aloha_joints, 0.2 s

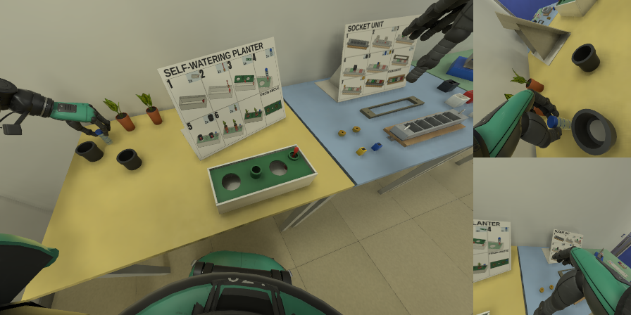R joints 64 71 -19 129 -116 91 -118, 476 -269 354, 29 17 -94, 93 -27 24, 96, tips 15 -12 123, 21 106 124, 4 106 125, -13 107 122, -28 104 102. L joints 43 62 -16 54 96 -83 -93, 513 551 57, 18 9 -98, -44 90 0, 18, tips 15 -27 125, 24 -60 126, 6 -60 126, -10 -40 66, -21 -39 60. Torso joints 228. Base. Head 5 46. Camera 141 7 468, 58 6 -81, 9 -100 -1
[0.756, 1.086, -0.271, 0.951, 1.667, -1.452, -1.625, 0.19, 0.015, -0.027, 0.125, 0.024, -0.060, 0.126, 0.006, -0.060, 0.126, -0.010, -0.040, 0.066, -0.021, -0.039, 0.060, 1.115, 1.234, -0.330, 2.259, -2.019, 1.596, -2.068, 1.00, 0.015, -0.012, 0.123, 0.021, 0.106, 0.124, 0.004, 0.106, 0.125, -0.013, 0.107, 0.122, -0.028, 0.104, 0.102, 0.228, 0.000, 0.000, 0.000, 0.090, 0.798]

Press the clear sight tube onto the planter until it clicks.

[0.756, 1.086, -0.271, 0.951, 1.667, -1.451, -1.625, 0.02, 0.017, -0.045, 0.120, 0.023, -0.056, 0.124, 0.006, -0.056, 0.123, -0.010, -0.040, 0.063, -0.020, -0.039, 0.057, 1.114, 1.234, -0.329, 2.259, -2.019, 1.595, -2.068, 1.00, 0.015, -0.012, 0.123, 0.021, 0.106, 0.124, 0.004, 0.106, 0.125, -0.013, 0.107, 0.122, -0.028, 0.104, 0.102, 0.228, 0.000, 0.000, 0.000, 0.090, 0.798]
